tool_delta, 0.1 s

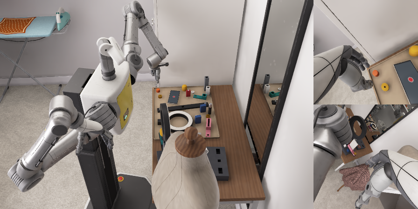R -281 944 846, -8 97 -21, 88 17 45, 104, tips 9 -10 133, 25 112 135, 7 113 135, -11 113 131. L -43 1374 1859, 6 99 -12, 8 -12 -99, 38, tips 14 -24 134, 26 -77 136, 7 -78 135, -11 -43 71. Base. Camera 1515, -2 65 76, 100 4 0

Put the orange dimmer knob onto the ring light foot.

R500500500500500500500t500500500i500500500m500500500r500500500 L490472485513495508501t500500500r500500500 B500500500
